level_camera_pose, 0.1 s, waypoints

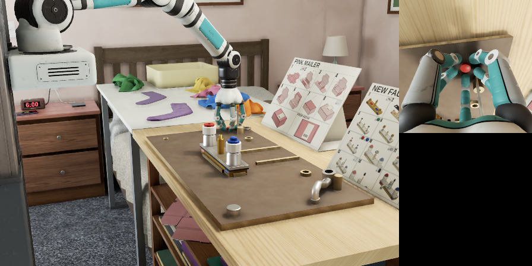R 101 423 1668, 0 100 0, 75 0 -67, 33, tips 0 -24 147, 23 -7 146, 14 20 147, -15 20 147, -23 -7 146. Base. Camera 457, -1 26 97, 100 2 0
R525606667500600500575500433033t500500500i500500500m500500500r500500500l500500500 B500500500

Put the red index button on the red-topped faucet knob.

R525606667500600500574500432023t500505500i496501501m498497500r503495500l505501500
